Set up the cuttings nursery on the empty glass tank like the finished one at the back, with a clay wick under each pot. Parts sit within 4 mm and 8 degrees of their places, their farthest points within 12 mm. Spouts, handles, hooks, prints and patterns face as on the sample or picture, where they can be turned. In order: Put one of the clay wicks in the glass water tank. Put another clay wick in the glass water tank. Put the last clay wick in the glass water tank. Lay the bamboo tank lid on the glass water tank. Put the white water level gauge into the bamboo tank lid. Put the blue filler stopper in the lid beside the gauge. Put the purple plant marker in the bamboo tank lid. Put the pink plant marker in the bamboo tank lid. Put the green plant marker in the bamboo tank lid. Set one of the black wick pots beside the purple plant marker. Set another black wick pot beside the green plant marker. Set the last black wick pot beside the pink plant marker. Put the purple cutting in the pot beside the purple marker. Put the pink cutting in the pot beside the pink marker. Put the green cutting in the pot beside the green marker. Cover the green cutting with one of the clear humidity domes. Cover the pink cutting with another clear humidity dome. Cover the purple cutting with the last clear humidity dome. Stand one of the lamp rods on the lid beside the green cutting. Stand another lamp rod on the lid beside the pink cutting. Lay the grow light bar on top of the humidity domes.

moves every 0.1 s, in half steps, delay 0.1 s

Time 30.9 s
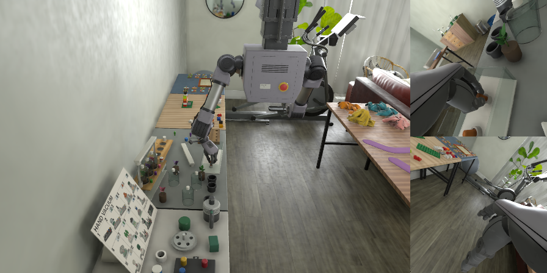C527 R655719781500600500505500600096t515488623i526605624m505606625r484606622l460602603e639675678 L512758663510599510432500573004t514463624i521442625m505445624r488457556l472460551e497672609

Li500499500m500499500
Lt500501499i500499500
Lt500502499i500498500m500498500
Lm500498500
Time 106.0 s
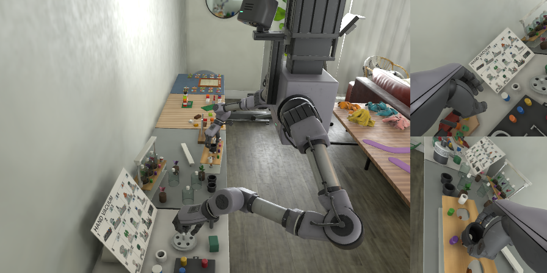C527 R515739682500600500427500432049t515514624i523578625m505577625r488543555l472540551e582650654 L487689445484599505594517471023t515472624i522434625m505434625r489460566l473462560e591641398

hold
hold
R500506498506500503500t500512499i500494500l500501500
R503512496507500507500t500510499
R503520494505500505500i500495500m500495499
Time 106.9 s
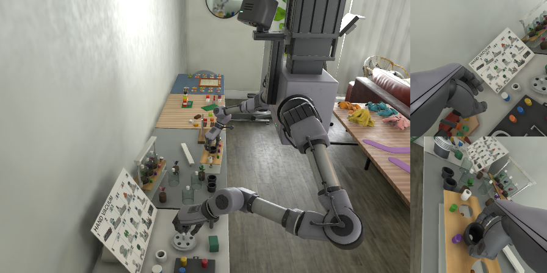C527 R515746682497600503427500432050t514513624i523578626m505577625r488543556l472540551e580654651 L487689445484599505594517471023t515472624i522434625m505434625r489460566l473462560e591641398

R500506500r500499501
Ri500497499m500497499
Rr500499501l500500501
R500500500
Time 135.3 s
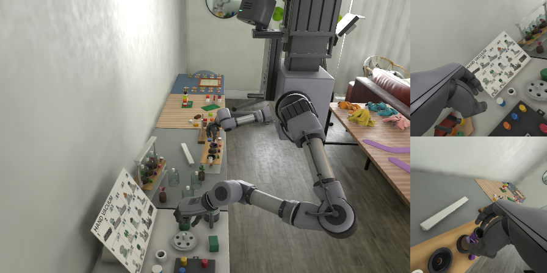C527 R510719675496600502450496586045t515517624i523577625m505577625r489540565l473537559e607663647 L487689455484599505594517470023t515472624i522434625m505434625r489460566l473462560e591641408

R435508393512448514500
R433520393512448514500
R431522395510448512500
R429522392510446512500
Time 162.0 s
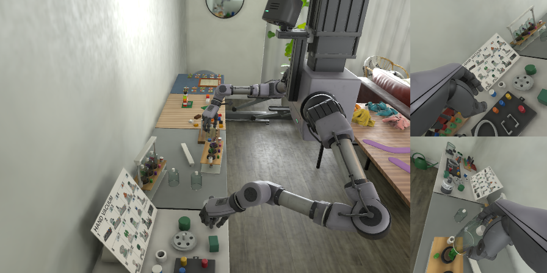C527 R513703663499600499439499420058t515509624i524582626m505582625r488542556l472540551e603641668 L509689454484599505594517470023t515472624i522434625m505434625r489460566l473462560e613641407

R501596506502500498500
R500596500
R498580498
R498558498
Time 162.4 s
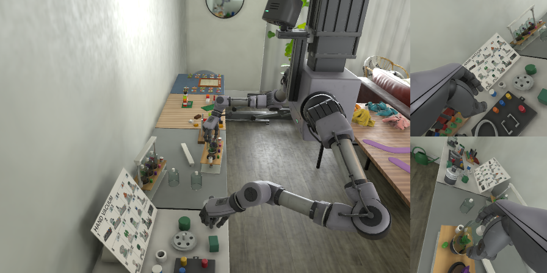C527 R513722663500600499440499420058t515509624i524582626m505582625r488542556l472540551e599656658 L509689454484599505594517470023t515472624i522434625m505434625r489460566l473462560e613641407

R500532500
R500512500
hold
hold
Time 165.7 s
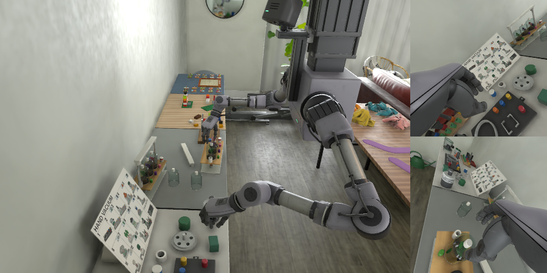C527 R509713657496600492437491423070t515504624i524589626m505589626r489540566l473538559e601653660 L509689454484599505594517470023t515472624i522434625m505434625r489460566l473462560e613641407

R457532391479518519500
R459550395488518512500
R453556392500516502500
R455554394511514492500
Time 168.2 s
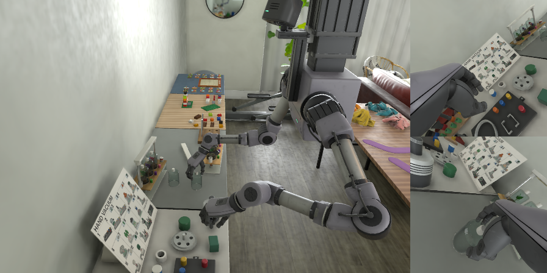C527 R490749613500600500421500439060t515509624i524584626m505583626r489540566l473538560e583681609 L509689454484599505594517470023t515472624i522434625m505434625r489460566l473462560e613641407

Rt501509500i500498500m500498499r500500498l500500498
R500496500t501515499i500497500m500497499r500500497
R500476500t501512499i500495500m500495499l500500497
R500452500t500512499i500494500m500494499r500500497
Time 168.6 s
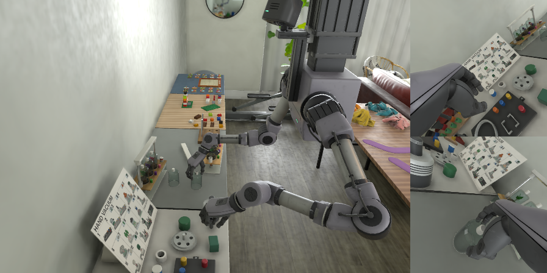C527 R491746613500600500421500439058t515511625i524584626m505583625r489540563l473538557e584681610 L509689454484599505594517470023t515472624i522434625m505434625r489460566l473462560e613641407

R500420500m500493499r500500497l500500498
R500392502l500500498
R503380510t501511499r500500497l500500498
R505378523500502500500
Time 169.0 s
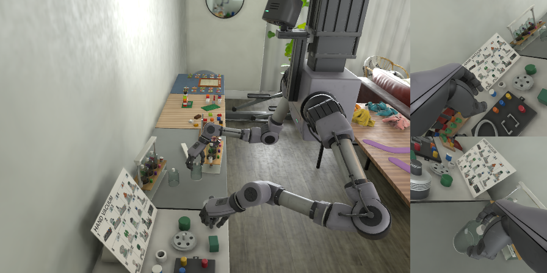C527 R491726614500600500420500439058t515511624i524584626m505583625r489540560l473538555e587681614 L509689454484599505594517470023t515472624i522434625m505434625r489460566l473462560e613641407

R515394551r500501497l500501498
R523412578498502500500
R531436604
R534460612498502498500t501512499m500494499r500501498l500501498
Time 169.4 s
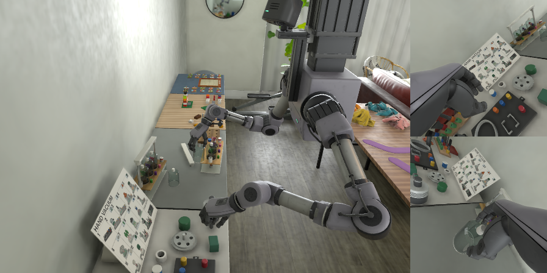C527 R497706632500600500420500441058t515511624i524584626m505583625r488541557l473539553e593673636 L509689454484599505594517470023t515472624i522434625m505434625r489460566l473462560e613641407

R535468616500504500500
R537470623500504500500
R537470623
R533470616500504500500
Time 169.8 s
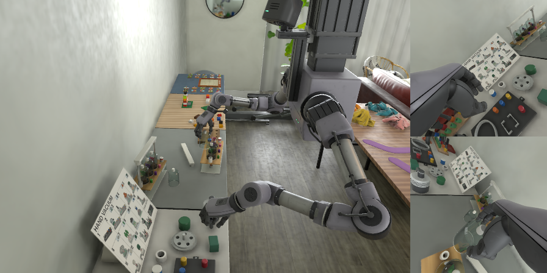C527 R504700655500600500418500442058t515511624i524584626m505583625r488542556l472540551e603651662 L509689454484599506594517470023t515472624i522434625m505434625r489460566l473462560e613641407

R533470616
R535470616500504500500
R535472618
R535478616500502500500
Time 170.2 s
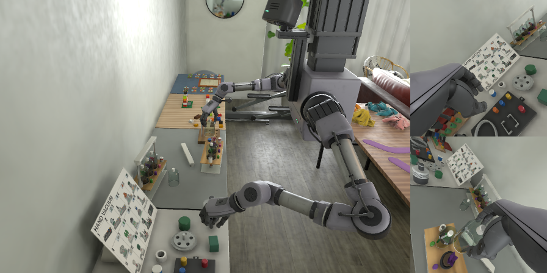C527 R512693684500600500417500445058t515511624i524584626m505583625r488542556l472540551e606626675 L509689454484599505594517470023t515472624i522434625m505434625r489460566l473462560e613641407

R531506604500504500500
R528538587
R519572551
R509590524
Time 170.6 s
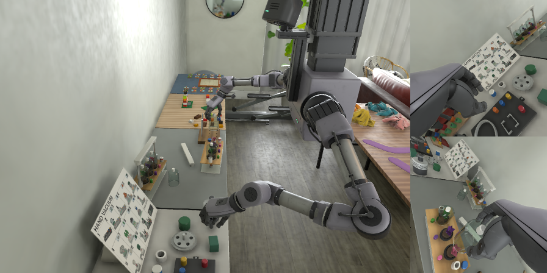C527 R518703700499600500416499446058t515511624i524584626m505583625r488542556l472540551e602632673 L509689454484599505594517470023t515472624i522434625m505434625r489460566l473462560e613641407

R501600506500500498500
R498600498
R497584495
R499562496
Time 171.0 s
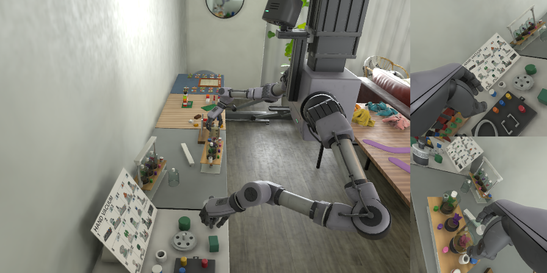C527 R518720701500600499416500446058t515511624i524584626m505583625r488542556l472540551e592646664 L509689454484599505594517470023t515472624i522434625m505434625r489460566l473462560e613641407

R498532498
R498514498
hold
hold
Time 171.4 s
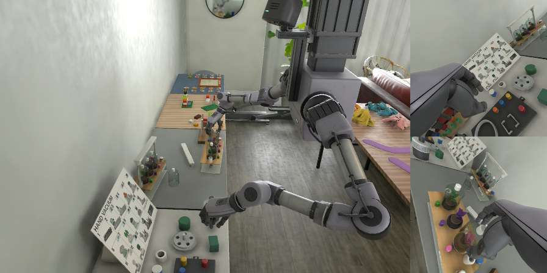C527 R518725700500600500416500446058t515511624i524584626m505583625r488542556l472540551e589648662 L509689454484599505594517470023t515472624i522434625m505434625r489460566l473462560e613641407

hold
R499506504498500500500
R499512506496500497500t501509500i500495500m500495500r500501500l500501500
R497514504t501508500i500496500m500496500
R498516502
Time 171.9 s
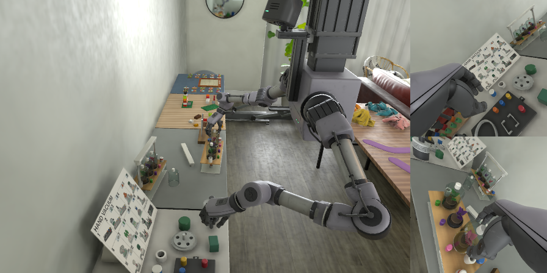C527 R517727701501600498416500446058t515511625i524584626m505583625r488542556l472540551e583648660 L509689454484599505594517470023t515472624i522434625m505434625r489460566l473462560e613641407

R500520500t501507500r500500501
R498518500i500497500m500497500l500499501
R500510500500500498500
R500502500r500500501
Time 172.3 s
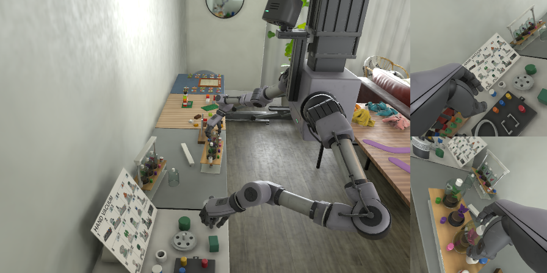C527 R517730701502600498416500446059t515510625i524584626m505583626r488543557l472540552e577648658 L509689454484599505594517470023t515472624i522434625m505434625r489460566l473462560e613641407

hold
Rt500506500r500499501l500500501
Rt500505500i500498500m500498500
Rt500502500i500499500m500499500r500500499l500499500
Rt501500500i500501500m500501500r500501499l500500499
Rt500499500
Rt500499500i500501500m500501500
Rt500499500i500501500m500501500
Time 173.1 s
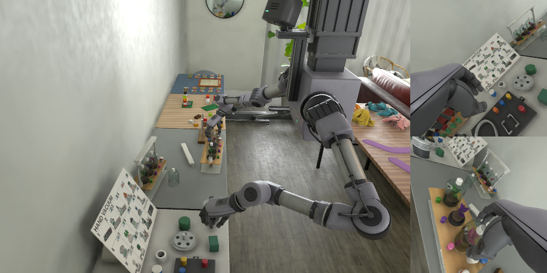C527 R517730701502600498416501446062t515508625i524586626m505585626r488543557l472540552e577648658 L509689454484599505594517470023t515472624i522434625m505434625r489460566l473462560e613641407

R500498500t500498500i500502500m500502500
R498480500t500496500i500504500m500506500r500499502l500500501
R496458497500502502500t500496500m500505500r500499505l500499504
R487442482497506506500r500499505l500499505
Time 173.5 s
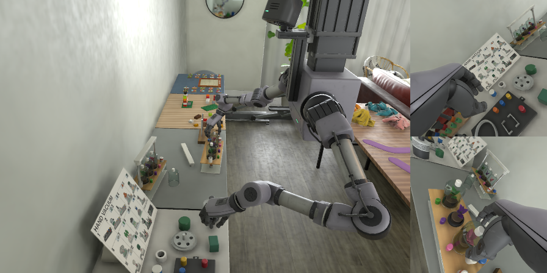C527 R517726701502600499415501447069t515505625i524589626m505589626r488542559l472539553e584648660 L509689454484599505594517470023t515472624i522434625m505434625r489460566l473462560e613641407

R473432462497510510500m500500499r500499505l500499505
R455450433494518513500r500499504l500499504
R440482412491524519500r500499504
R432508401491526521500
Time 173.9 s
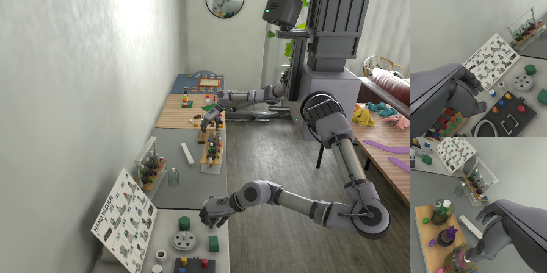C527 R506717685490599495409489460070t515504625i524589626m505589625r489540565l473538559e599648664 L509689454484599505594517470023t515472624i522434625m505434625r489460566l473462560e613641407

R428518396493528521500
R430520401493528517500
R430520401494528513500
R427520402497528506500
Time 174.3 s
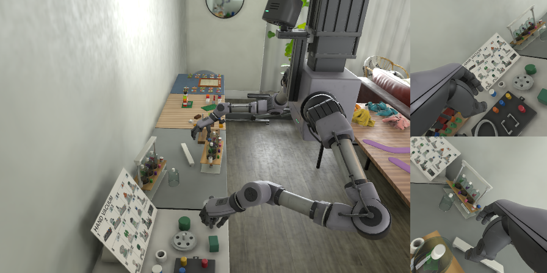C527 R492720666479598494405478478070t515504625i524590626m505589625r489540566l473538559e600663651 L509689454484599505594517470023t515472624i522434625m505434625r489460566l473462560e613641407

R426520400498528500500
R426518400501528494500
R425520402501528490500
R425520402502528484500
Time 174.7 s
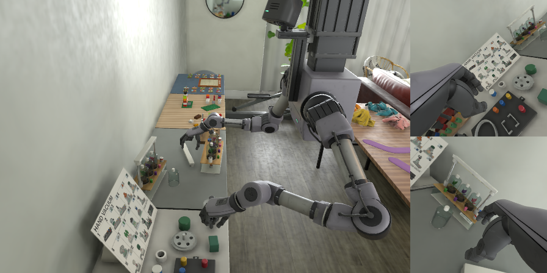C527 R474725642483598497401483501070t515504625i524590626m505589625r489540566l473538559e586677625 L509689454484599505594517470023t515472624i522434625m505434625r489460566l473462560e613641407

R425520402501526480500
R425524404501526478500
R430532411503524480500
R449540432502518484500
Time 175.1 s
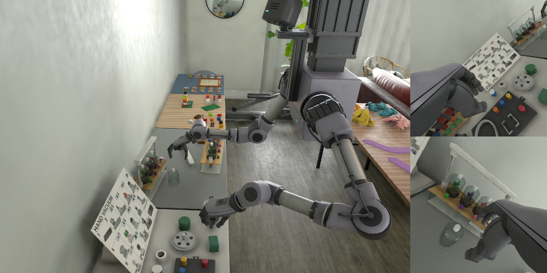C527 R459731622497600499402498520070t515504625i524590626m505589625r489540566l473538559e564674602 L509689454484599505594517470023t515472624i522434625m505434625r489460566l473462560e613641407

R475544464
R495536491
R500518498500502500500
R500506500500502500500
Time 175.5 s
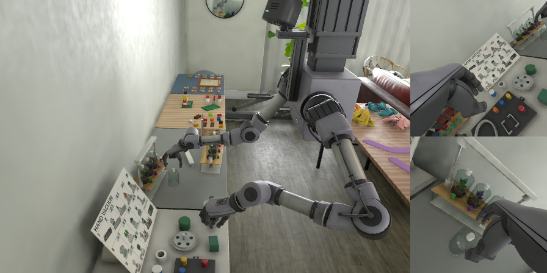C527 R457737620500600499402500522070t515504625i524590626m505589625r489540566l473538559e558671597 L509689454484599505594517470023t515472624i522434625m505434625r489460566l473462560e613641407

hold
hold
R500500500
hold
R500508500
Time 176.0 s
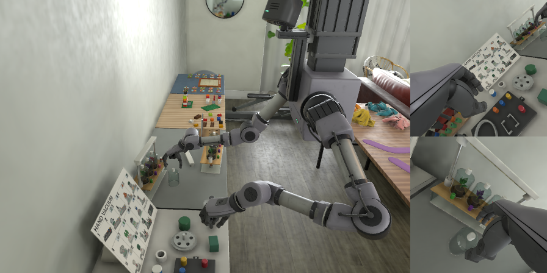C527 R457737620500600500403500522070t515504625i524590626m505589625r489540566l473538559e558671597 L509689454484599505594517470023t515472624i522434625m505434625r489460566l473462560e613641407

R502520502
R502532502
R500544502
R498544500
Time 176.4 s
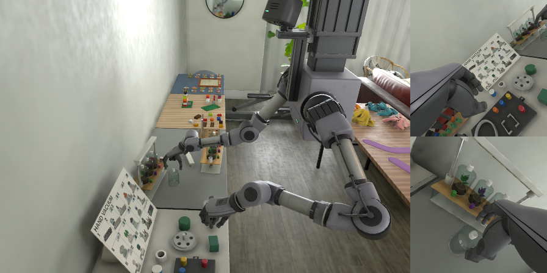C527 R457744620500600500402500522070t515504625i524590626m505589625r489540566l473538559e555669598 L509689454484599505594517470023t515472624i522434625m505434625r489460566l473462560e613641407

R500536500t500499500m500499501
R500522500t500502500i500497500m500496501
R500510500t500503500i500496500m500495501
R500502500i500496500m500495500
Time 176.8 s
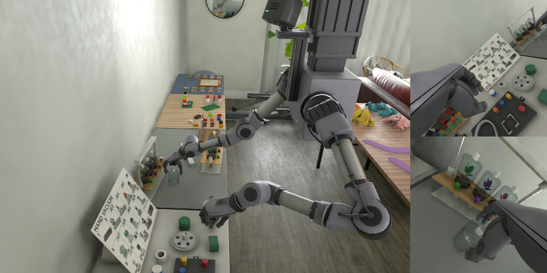C527 R457749620500600500402500522068t515505625i524588626m505587626r489540566l473538559e552666598 L509689454484599505594517470023t515472624i522434625m505434625r489460566l473462560e613641407

Rt500503500i500496500m500495500
Rt500503500i500496500m500494500
Rt500503500i500496500
Rt500498500i500495500m500500499
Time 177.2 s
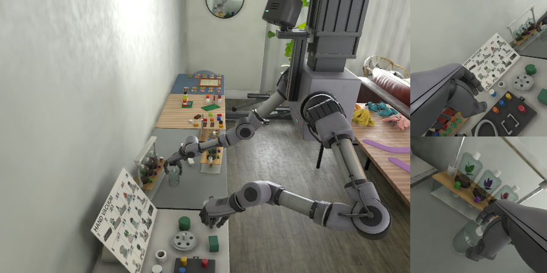C527 R457749620500600500402500522060t515507625i524583626m505581626r489540566l473538559e552666598 L509689454484599505594517470023t515472624i522434625m505434625r489460566l473462560e613641407

R500498500t500499500i500500499m500499499
R502484502t500505500i500499500m500497499r500500499
R507464507502500502500t500511500i500498500m500494499r500500497l500500498
R526450528503504507500t500513499i500495500m500493499
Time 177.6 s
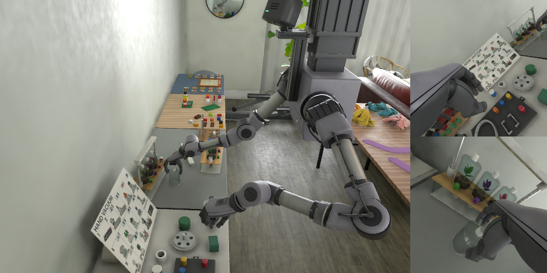C527 R458745621499600500403499522059t515507625i524582625m505581625r489540565l473538559e556669598 L509689454484599505594517470023t515472624i522434625m505434625r489460566l473462560e613641407

R549440550504510513500r500500497l500500497
R567436568505514519500t501512499i499493499m500493499r500500497
R576432576507516521500l500500498
R577430578507516519500r500500497l500500498
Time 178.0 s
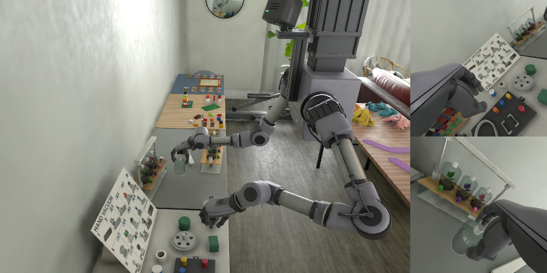C527 R471731634487599505406486531057t515508624i524582625m505578625r489540561l473538556e578680605 L509689454484599505594517470023t515472624i522434625m505434625r489460566l473462560e613641407

R573430578506516515500m500495499l500500498
R573428581503516510500r500501497l500501498
R573430580499516506500
R571430579498514500500r500501498l500501498
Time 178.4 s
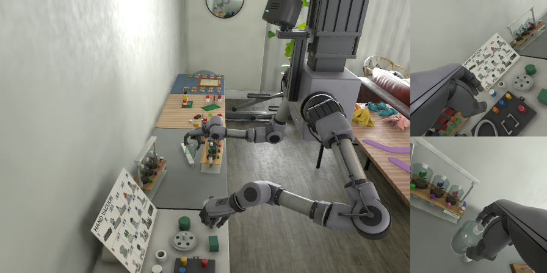C527 R489714653479597509413477543057t515508624i524582625m505578625r488541558l473539553e598681621 L509689454484599505594517470023t515472624i522434625m505434625r489460566l473462560e613641407

R571430581495514493500
R569430581494516487500r500501498l500501498
R571428583490516482500
R569444581489516480500
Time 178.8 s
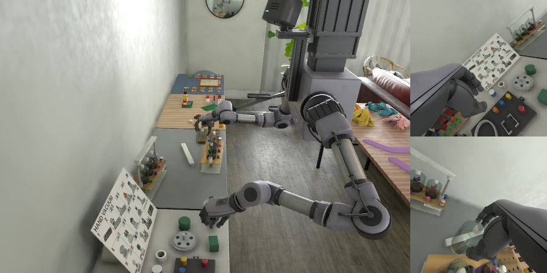C527 R502701668488599506416486552057t515508624i524582625m505578625r488542556l472539551e611665648 L509689454484599505594517470023t515472624i522434625m505434625r489460566l473462560e613641407

R569470583489516480500
R553514564490512484500
R533556539494508489500
R514588514
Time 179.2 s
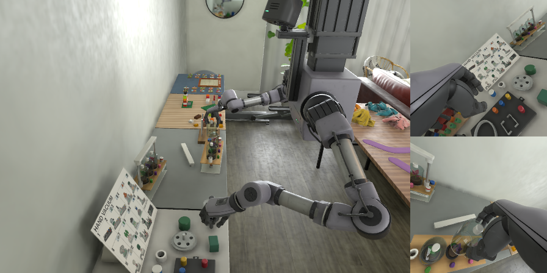C527 R514703682500600500420500560057t515508624i524582625m505578625r488542555l472540551e617646664 L509689454484599506594517470023t515472624i522434625m505434625r489460566l473462560e613641407

R502598500
R500592500
R500570500
R500546500
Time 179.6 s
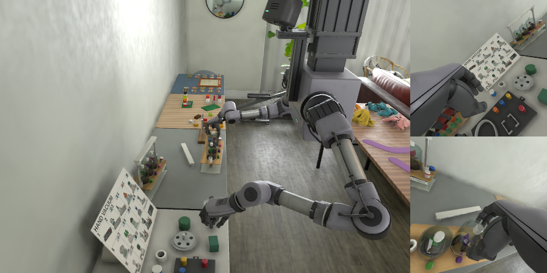C527 R515723682500600500420500560057t515508624i524582625m505578625r488542555l472540551e615663651 L509689454484599505594517470023t515472624i522434625m505434625r489460566l473462560e613641407

R498522500
R498506500
hold
hold
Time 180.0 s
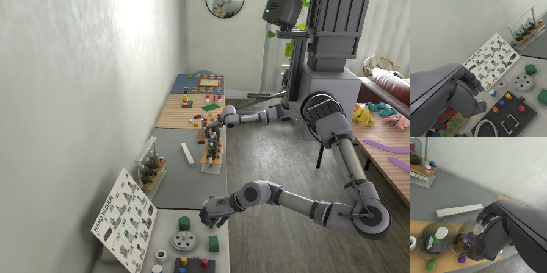C527 R515725682500600500420500560057t515508624i524582625m505578625r488542555l472540551e614665648 L509689454484599505594517470023t515472624i522434625m505434625r489460566l473462560e613641407

hold
R500504500504500503500t502510500i500495500m500496499r500501500l500501500
R502510502510500503500t502508500i500496500m500497499
R502516500510500503500
R500518500506500503500t500507500m500498500r500500501
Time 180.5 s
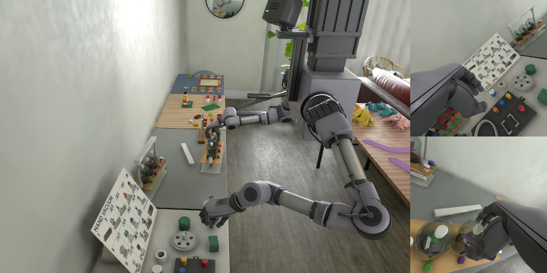C527 R515727682498600505420495560057t516508624i524582625m505578625r488543555l472540551e614667646 L509689454484599505594517470023t515472624i522434625m505434625r489460566l473462560e613641407

R500518500t500506500r500499501l500499501
R500516500
R500512500r500499501
Rr500500501l500500501
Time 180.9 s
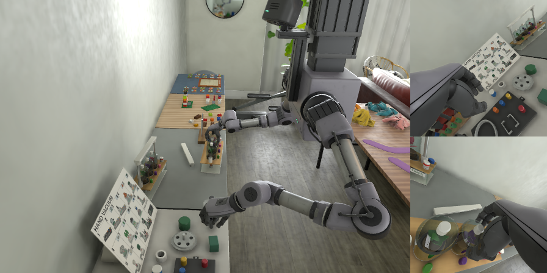C527 R515730683497600506420494560057t515508624i524582625m505579625r488542557l472540552e614668644 L509689454484599505594517470023t515472624i522434625m505434625r489460566l473462560e613641407

hold
Rr500500501
R500500498t501505500
hold
Ri500496500
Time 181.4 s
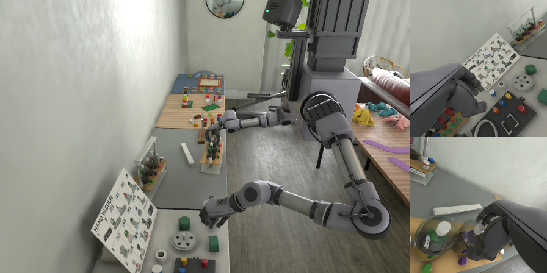C527 R515730682497600506420494560058t515508624i524582625m505579625r488542558l472540553e614668644 L509689454484599505594517470023t515472624i522434625m505434625r489460566l473462560e613641407

hold
R500500500
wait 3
Rr500500501
Rt500503500i500498500m500499500
Rt500499500i500501500m500501500r500500499
Rr500500499
Rt500499500i500501500m500501500
Rt500499500i500501500m500501500
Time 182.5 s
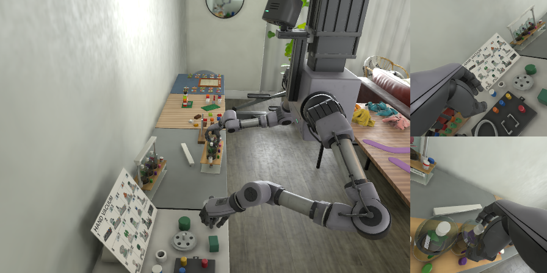C527 R515730682497600506420494560060t515506624i524583625m505580625r488542558l472540553e614668644 L509689454484599505594517470023t515472624i522434625m505434625r489460566l473462560e613641407

Rt500498500i500502500m500502500
Rt500497500i500503500m500503500
hold
Rt500499500i500502500m500504500r500499503l500499502
Rt500502500m500504500r500499505l500499504
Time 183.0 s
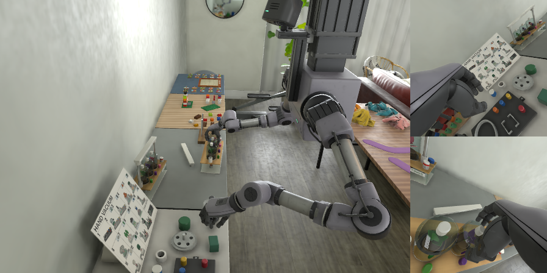C527 R515730682497600506420494560066t515504624i524586625m505583625r488542558l472539553e614668644 L509689454484599505594517470023t515472624i522434625m505434625r489460566l473462560e613641407

R500492498t500499500i500504500m500507500r500499506l500499504
R500480498t499500500m500505500r500499505l500499504
R502458500t500499500l500499503
R500434502r500499502
